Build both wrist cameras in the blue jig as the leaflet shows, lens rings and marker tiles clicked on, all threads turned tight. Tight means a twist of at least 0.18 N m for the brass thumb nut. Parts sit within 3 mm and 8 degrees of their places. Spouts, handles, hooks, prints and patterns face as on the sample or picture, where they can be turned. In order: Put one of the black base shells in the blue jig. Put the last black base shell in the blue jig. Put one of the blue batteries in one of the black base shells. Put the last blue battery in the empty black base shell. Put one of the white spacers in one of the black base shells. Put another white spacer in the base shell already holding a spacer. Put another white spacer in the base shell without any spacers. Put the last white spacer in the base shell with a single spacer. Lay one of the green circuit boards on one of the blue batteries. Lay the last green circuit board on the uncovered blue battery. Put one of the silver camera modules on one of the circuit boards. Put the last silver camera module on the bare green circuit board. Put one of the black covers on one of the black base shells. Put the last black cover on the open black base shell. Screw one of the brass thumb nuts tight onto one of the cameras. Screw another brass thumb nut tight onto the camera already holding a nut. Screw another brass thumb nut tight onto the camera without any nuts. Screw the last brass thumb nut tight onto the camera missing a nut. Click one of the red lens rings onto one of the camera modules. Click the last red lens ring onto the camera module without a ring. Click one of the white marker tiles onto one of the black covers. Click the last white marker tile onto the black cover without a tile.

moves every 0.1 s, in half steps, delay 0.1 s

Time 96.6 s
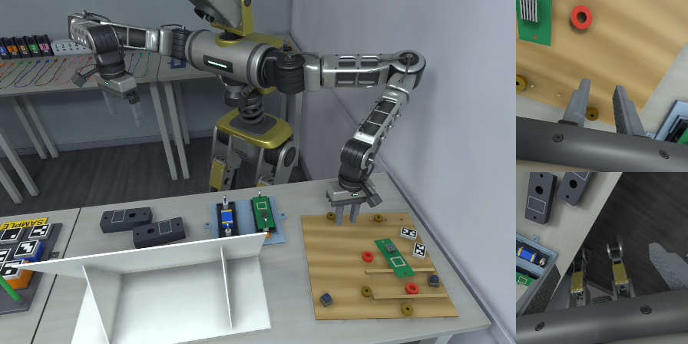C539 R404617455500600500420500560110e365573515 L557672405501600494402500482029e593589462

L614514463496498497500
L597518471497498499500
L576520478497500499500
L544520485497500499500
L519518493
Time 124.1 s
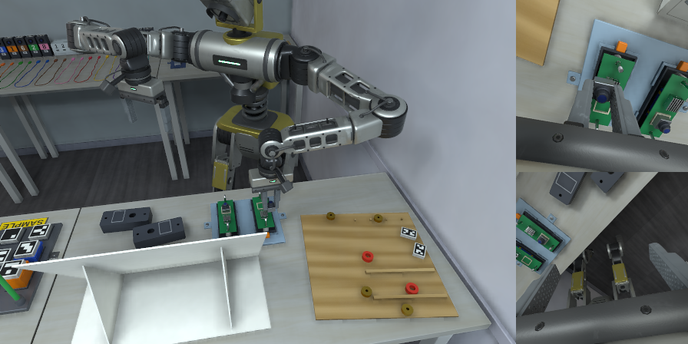C539 R423617447500600500409500542110e372573497 L502672424500600499402500480022e574604430

L471524555503508501500
L484526530
L494522510500502500500
L498514501
hold
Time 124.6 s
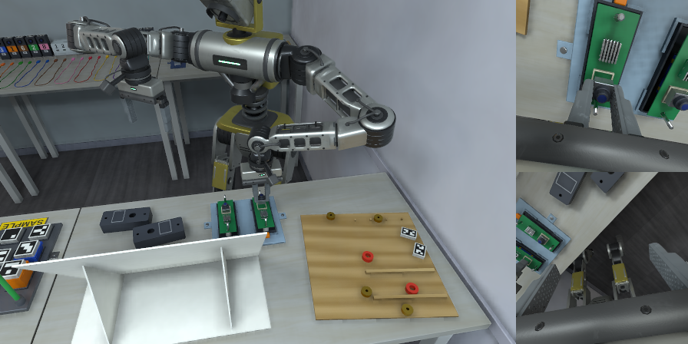C539 R423617447500600500409500542110e372573497 L497677434500600500401500485022e568609426

hold
hold
L500506500
L501512502500498500500
L501512502
L500510500
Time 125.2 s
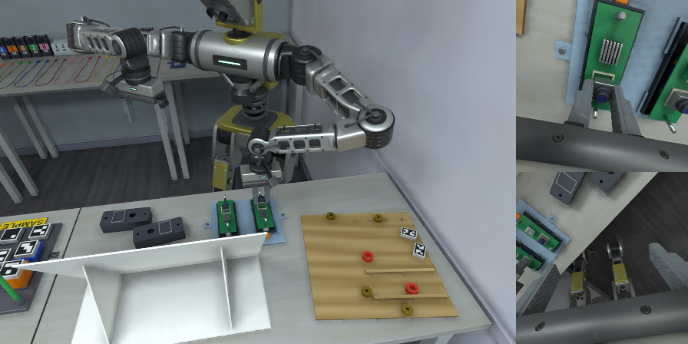C539 R423617447500600500409500542110e372573497 L497679434500600500401500485022e568609426

L500508500
L500508500
L500508500
L500508500
L500512500
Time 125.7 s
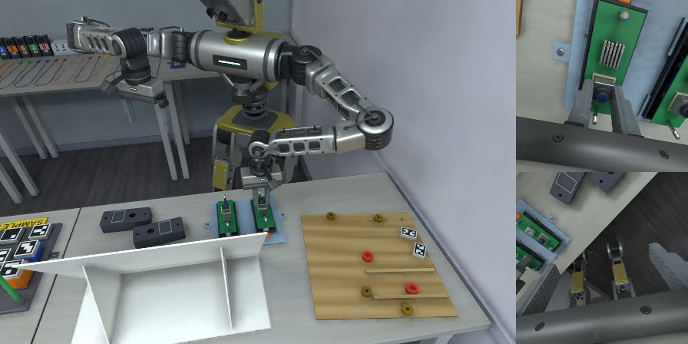C539 R423617447500600500409500542110e372573497 L497681434500600500401500484022e567611426

L500516500
L500520500
L501528502
L501534502
L501540502
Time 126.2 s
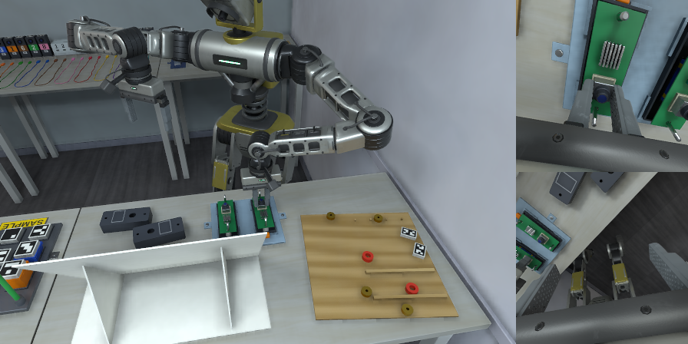C539 R423617447500600500409500542110e372573497 L497682434500600499401500485022e567611426

hold
hold
L501526502
L503516501e500498500
L501510502
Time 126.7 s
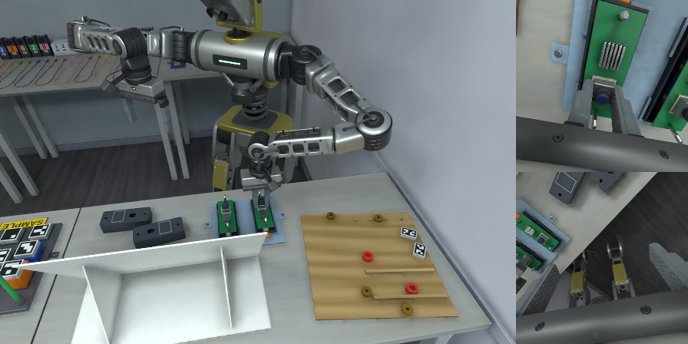C539 R423618447500600500409500542110e372573497 L497682434500600499401500485022e567612426

L501504502
hold
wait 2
L501500502
L501498502
L500494500
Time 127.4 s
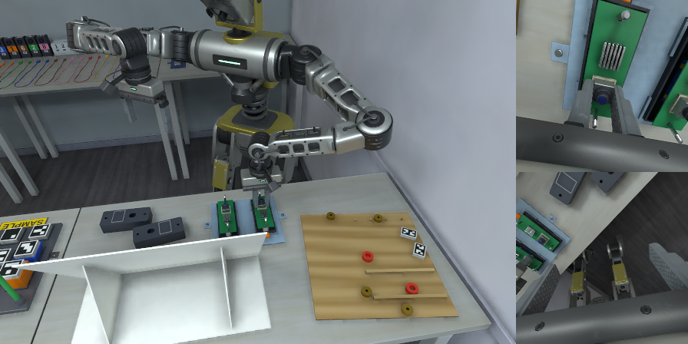C539 R423617447500600500409500542110e372573497 L497682434500600500401500484022e567611426

L500492500
hold
hold
hold
R492502511 L500504500
R481504525 L500508500
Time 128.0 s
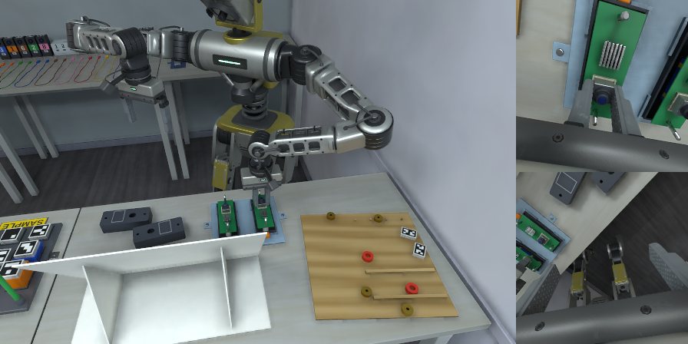C539 R423617447500600500409500542110e372573497 L497681434500600500401500484022e567610426

R463508547 L500508500
R448516566 L500504500500500500510
R438534578 L500502500500500500509
R440554577
R455574558
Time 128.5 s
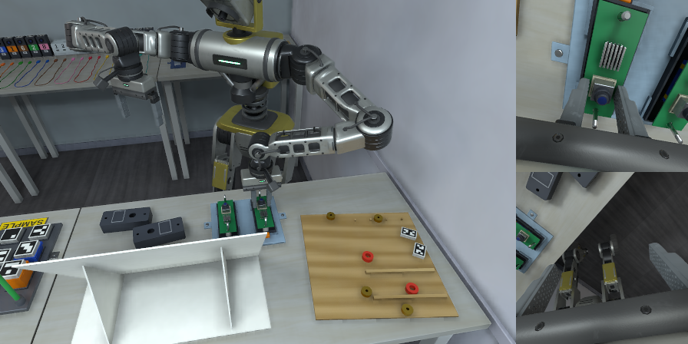C539 R412621460500600500409500542110e363578512 L497682434500600500401500484031e567611426

R475582535 L500498500
R489566514e493522521 L500488500
R496542504 L500476500
R500518500 L500462500
L494452496500504500538
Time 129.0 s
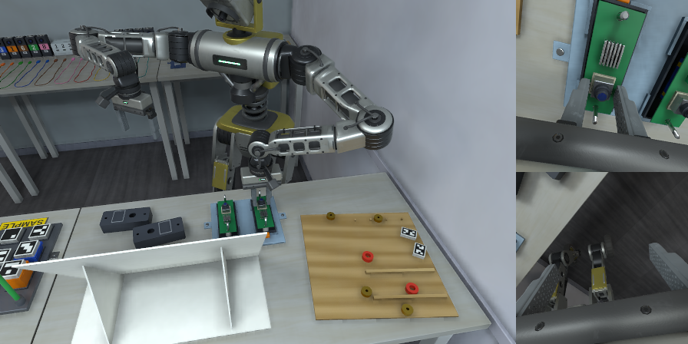C539 R405639469500600500409500542110e358586524 L497680434500600500401500485031e567610426

R500500500 L476458492500514500500
L453472487500526500500
L427488479500540500500
L408498472500552500500e404498465
L393504469500560500500
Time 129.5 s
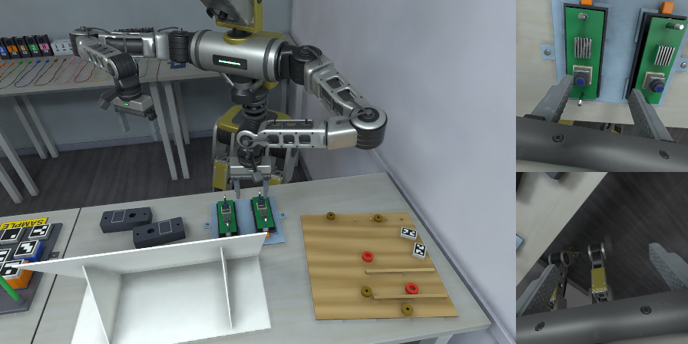C539 R405639469500600500409500542110e358587524 L488671431500600500400500503069e559607422

L387506467500564500500
L385506466500566500500
L383506467498566501500
L383508467498566501500
L385508466499566503500
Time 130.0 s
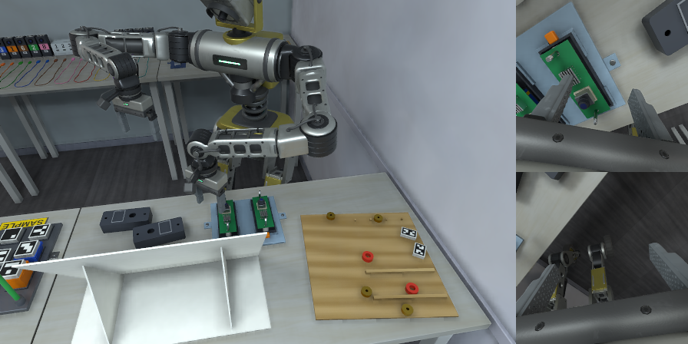C539 R405639469500600500409500542110e358587524 L457672422500600500419500558069e529608417

L392508467499562503500
L403510470498556501500
L421514477500546500500
L442516482500534500500
L468518489498518501500
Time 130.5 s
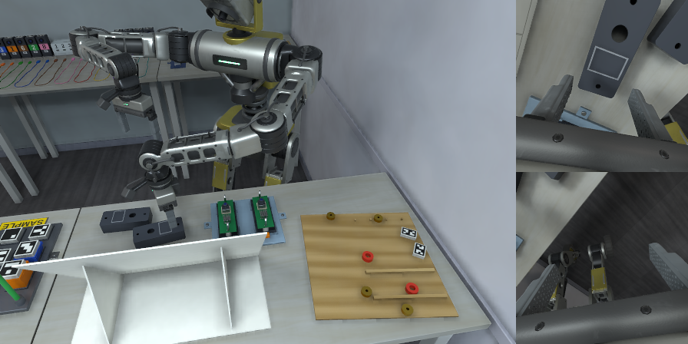C539 R405639469500600500409500542110e358587524 L430675415501600501461499592069e501609424

L488518495499508503500
L498512496
hold
hold
L500502500
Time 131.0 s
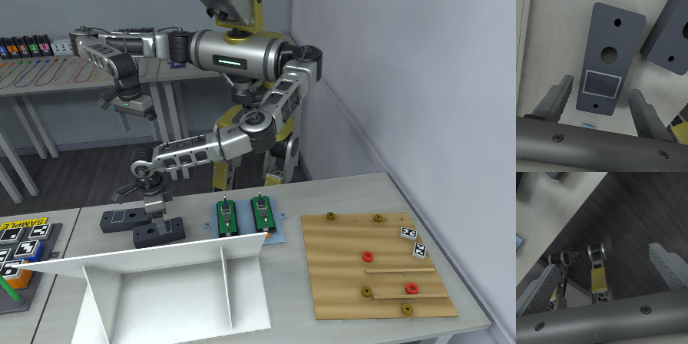C539 R405639469500600500409500542110e358587524 L426678413500600501469499595069e496611426

hold
L500510500
L501522502e496500502
L501534502499500498500e495510507
L499540498e492518511
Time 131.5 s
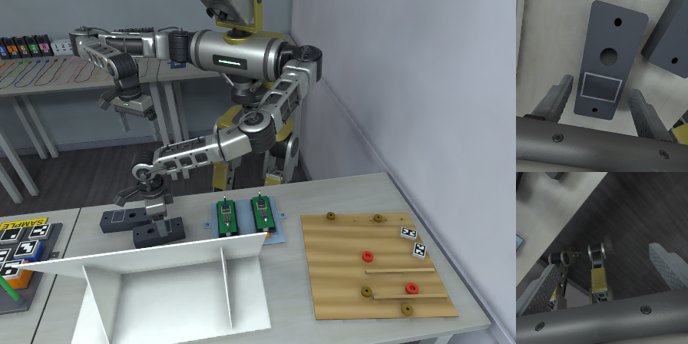C539 R405639469500600500409500542110e358587524 L426681413500600500469499595069e496611427

L500536500
L500522500
L500510500
L500504500498500501477
L500500500
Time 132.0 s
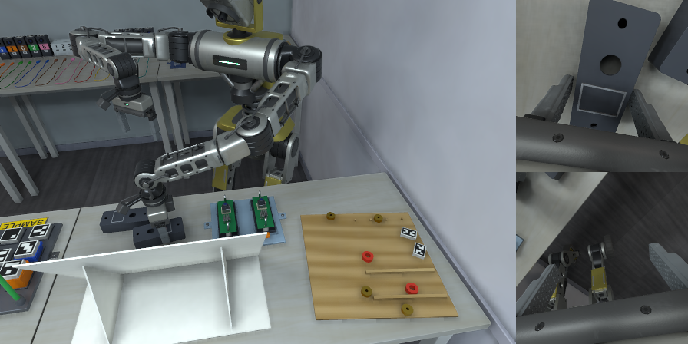C539 R405639469500600500409500542110e358587524 L426688413500600500469500595069e494615429

hold
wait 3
L500498500
L500490500
L502480499500502500500
L507462501500506500500
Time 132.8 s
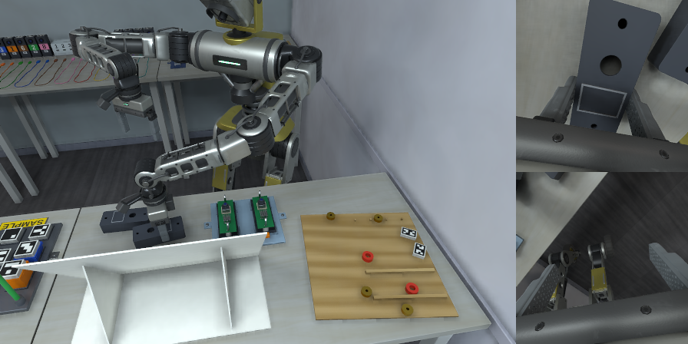C539 R405639469500600500409500542110e358587524 L426687413500600500469500595058e494615428

L517446503502512499500
L541442506502528499500
L566450512500544500500
L589462513500560500500
L606472516502572499500e606474467
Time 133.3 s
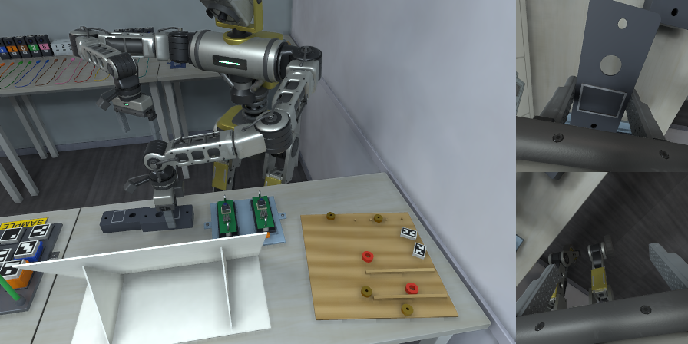C539 R405639469500600500409500542110e358587524 L437674415500600499495501600058e506608421

L616476518502578499500e613472475
L617478520501580497500
L617478520501580497500
L617478520502580499500
L617478520502580499500
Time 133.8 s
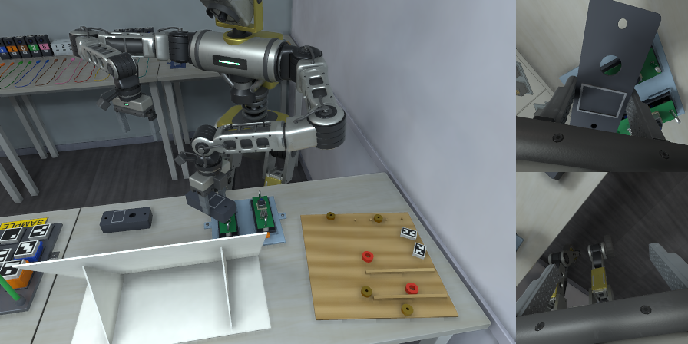C539 R405639469500600500409500542110e358587524 L467667420500600500562500578058e536602416

L614480519499578498500
L604486515499572498500
L589496513501562497500e584488534
L566514512502546499500e562494530
L542530508502530499500
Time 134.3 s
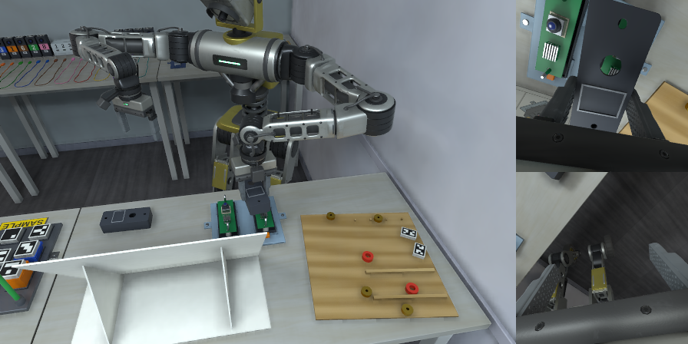C539 R405639469500600500409500542110e358587524 L495663424500600500597500525058e564598423

L521532503500514500500
L507524501500504500500
L502512499
hold
L500500500
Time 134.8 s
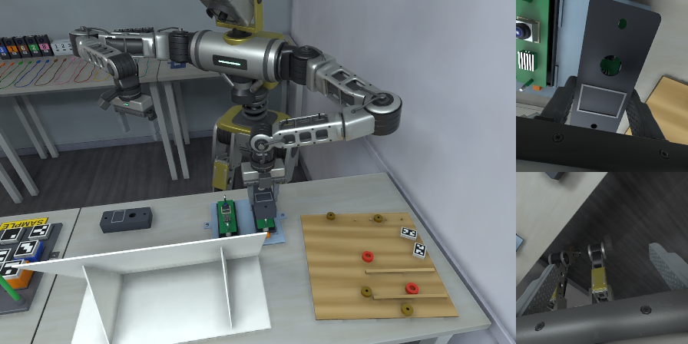C539 R405639469500600500409500542110e358587524 L499669425500600500599500515058e569600426

hold
L500502500
L500508500
L500516500
L500528500
L500536500
L500532500500502500500
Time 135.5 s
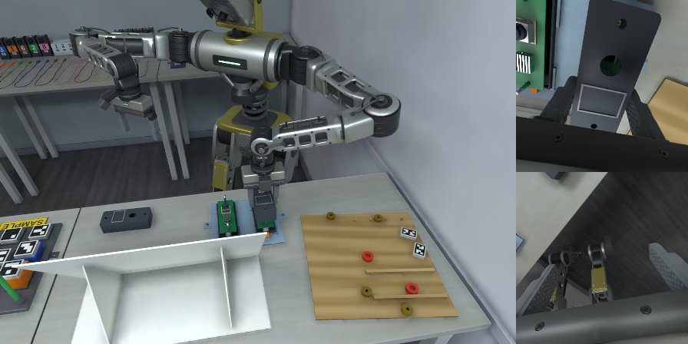C539 R405639469500600500409500542110e358587524 L499673425500600500599500515058e569601426

L500522500
L500514500
L498510501
L498510501
L500510500
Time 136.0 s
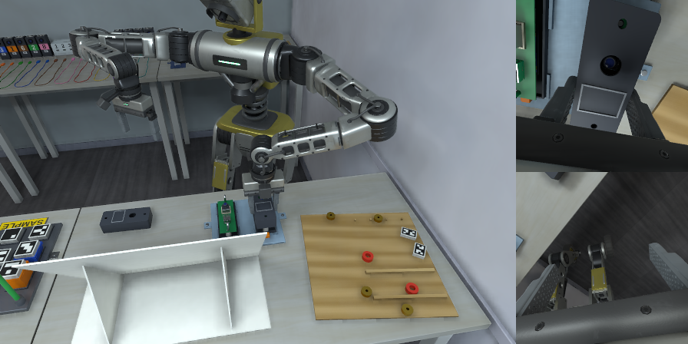C539 R405639469500600500409500542110e358587524 L499679425500600500599500515058e568604425

L500510500
L500508500
L500508500
L500510500
L500510500
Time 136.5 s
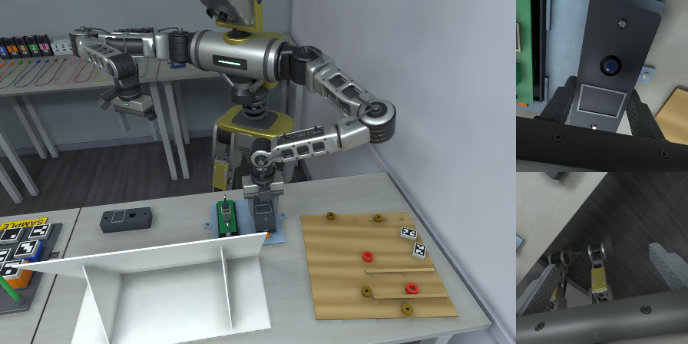C539 R405639469500600500409500542110e358587524 L498681425500600500599500514058e567605425

L500510500
hold
L502504499
hold
hold
R497502490500506500460 L502504499499500498510
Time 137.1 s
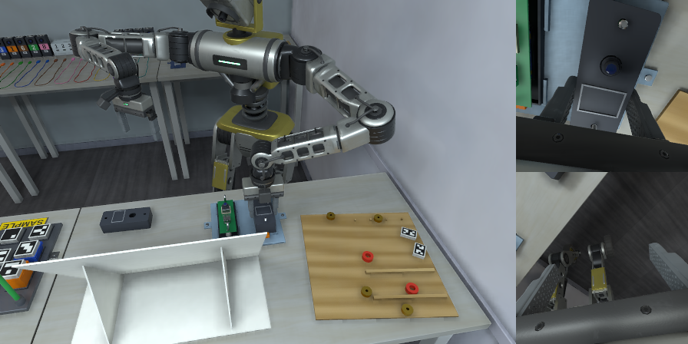C539 R405639469500600500409500542110e358587524 L498683425500600500599500514058e567605425

R495504476500516500460
R489508456500528500460
R484514436500542500500 L500498500
R476518411500558500500 L500490500
R471522394500570500500 L500476500
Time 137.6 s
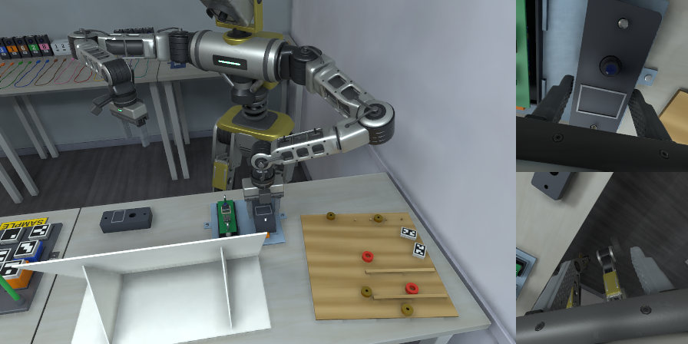C539 R403641460500600500420500560068e359587518 L499683425500600500599500514068e567606425

R471524385500576500500e530502425 L502456499
R471530385498576501500 L505438497
R474550403498564501500 L520428486
R480574429498548501500 L538428474
R489590456498530501500 L560440459
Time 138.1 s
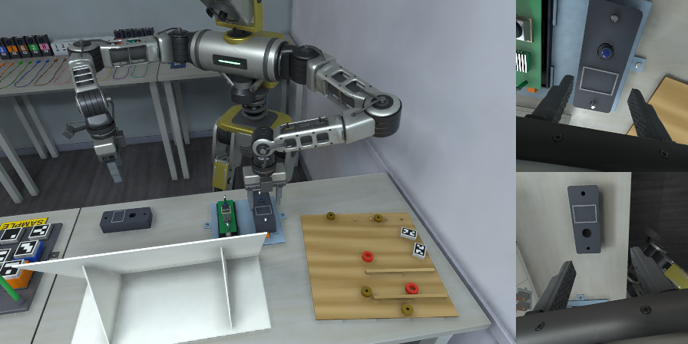C539 R396650432501600501473499596068e368590498 L500670423500600500599500514068e571600427

R496598478498514501500 L577458448
R498594492 L577476448
R499580498 L564490457
R498556501 L540504473
R498534501 L522512487
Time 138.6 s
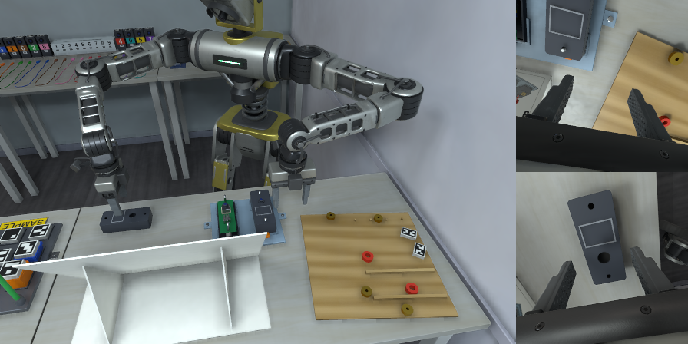C539 R394674425500600500487500599068e372602492 L518660411500600500599500514068e585596438

R500516500 L508510494
hold
hold
hold
R500508500
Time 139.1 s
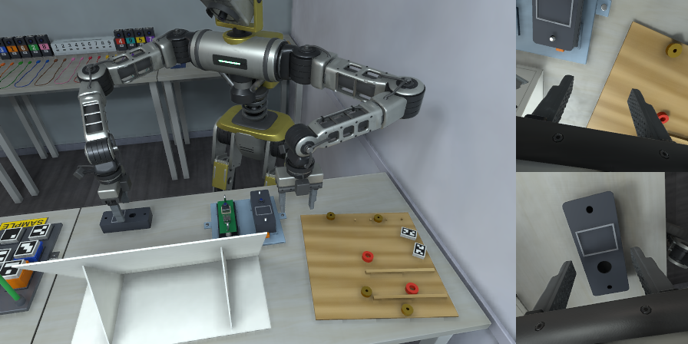C539 R394678426500600500487500599068e372604492 L521662410500600500599500514068e586597439

R502520499
R502534499500502500500
R499540498
R500536500
R500524500
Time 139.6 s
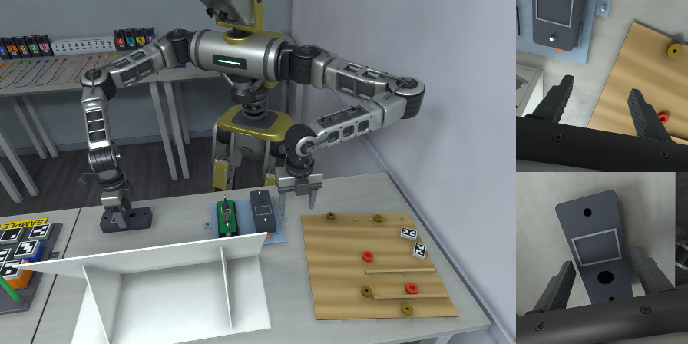C539 R394686425500600500488500599068e374607491 L521662410500600500599500514068e586597439

hold
R500502500500500500477
hold
hold
hold
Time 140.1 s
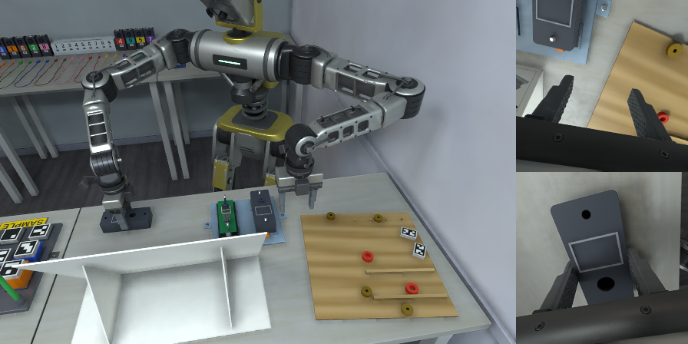C539 R394688425500600500488500599058e374609491 L521662410500600500599500514068e586597439

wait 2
R500498500
R500490500
R504478498500498500500
R520466499500486500500
R543462501500474500500
R573464499500456500500e513476480
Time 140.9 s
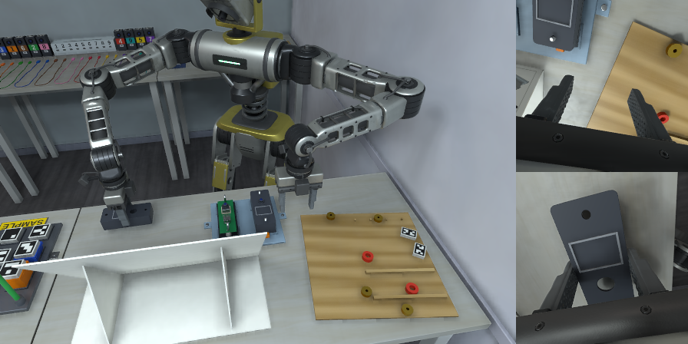C539 R397682425500600500481500598058e374607490 L521662410500600500599500514068e586597439

R600470499501442502500
R615472498501432502500
R624474498502426499500
R627474499501424497500
R627474499499426498500
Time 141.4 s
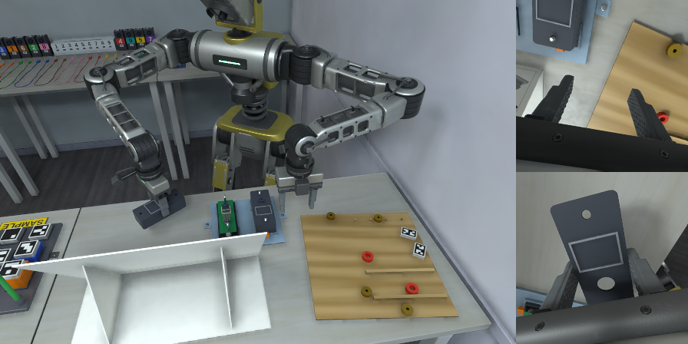C539 R426675425500600500429499571058e382602481 L521662410500600500599500514068e586597439

R626474497500426500500
R624474498500426500500
R617476497500430500500
R606480498500436500500
R587490499499448498500
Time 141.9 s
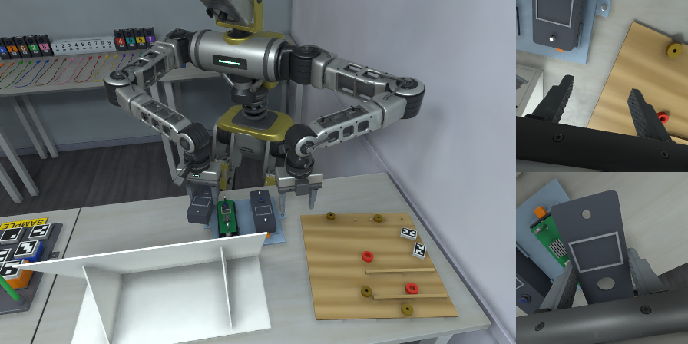C539 R459668425499600500401499510058e401600469 L521662410500600500599500514068e586597439

R564500499499462498500
R536508500500478500500
R516514501500490500500
hold
hold
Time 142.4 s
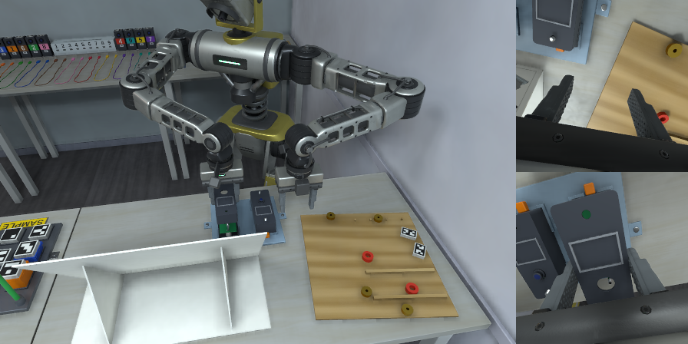C539 R471669425500600500401500485058e413601465 L521662410500600500599500514068e586597439

R499500498
hold
hold
R500508500
R500516500500502500500
R500528500
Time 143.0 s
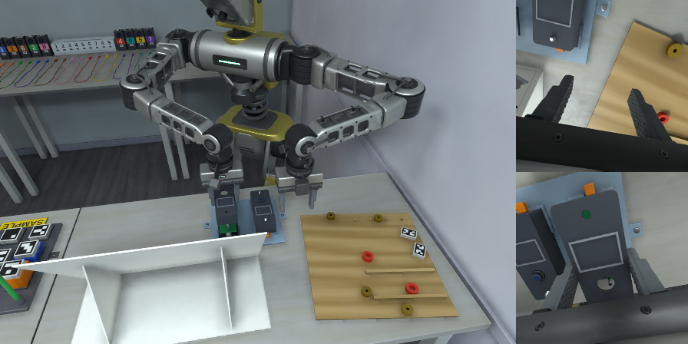C539 R471670424500600500401500485058e413602465 L521662410500600500599500514068e586597439

R500536500
R500534500
R500522500
R500514500
R499512498
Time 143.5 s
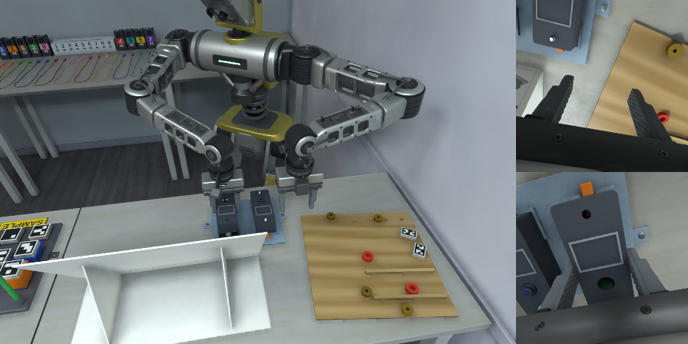C539 R471677424500600500401500486058e414606465 L521662410500600500599500514068e586597439

R499510498
R500510500
R501510502
R500510500
R500508500
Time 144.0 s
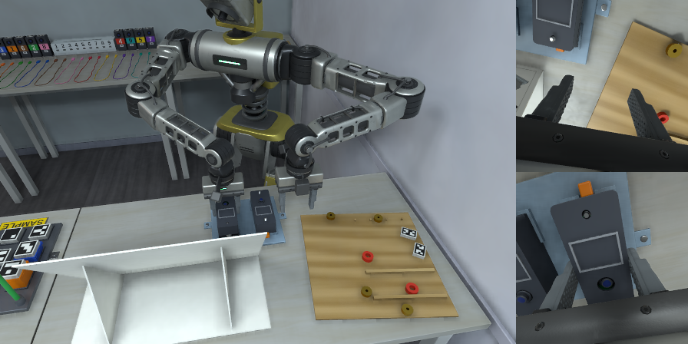C539 R471680424500600500401500486058e414607465 L521662410500600500599500514068e586597439

R500508500
R500510500
R500510500
hold
hold
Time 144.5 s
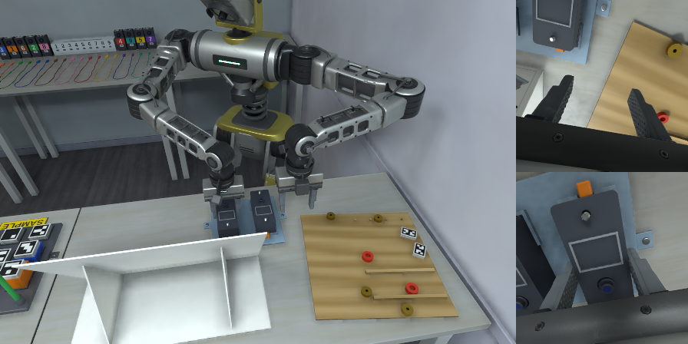C539 R471683424500600500401500486058e415609466 L521662410500600500599500514068e586597439

R500504500500500500510 L505504493500494500468
L514506484500486500500
L528508470500476500500
R500498500 L537512457500464500500
R500488500 L551516441500450500500
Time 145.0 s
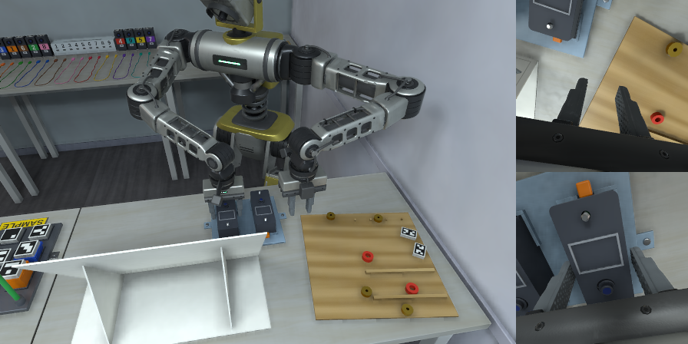C539 R471683424500600500401500486068e415609466 L524663406500600500597500524036e587597440

R499476498 L563520426500440500500e503498501
R497454499 L572524417500432500500e499496498
R489434501 L575524413500428500500
R465426502 L577526412500428500500
R441430503 L575526413498428501500
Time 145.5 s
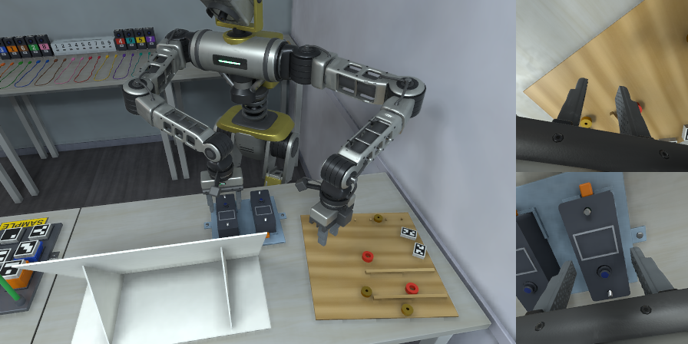C539 R470674424500600500401500486068e412604465 L541669386500600501568499573036e587597440

R414446503 L569526419497432499500
R399462504 L562528427499440498500
R402478504 L547532443499454498500
R420490504 L533536459499468498500
R445504503 L518532478498484501500
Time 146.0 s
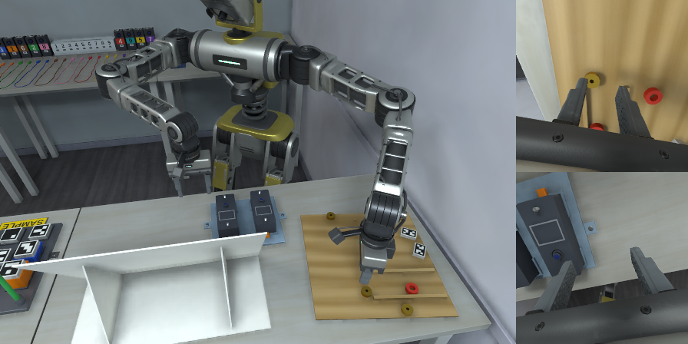C539 R448661425500600500401500486068e394596472 L559676366500600501517499599036e579601432

R471512501 L507524492498494501500
R489510501 L502514499
hold
L498500501
R500500500
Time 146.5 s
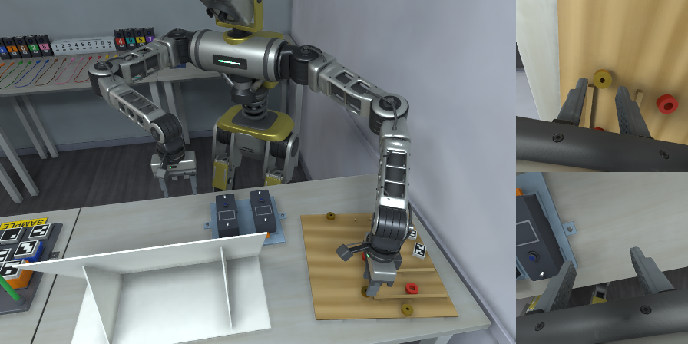C539 R440662426500600500401500486068e389596475 L561682363500600500509500600036e576604431

hold
hold
L500508500
L500518500
L498528501e489504492
L500534500
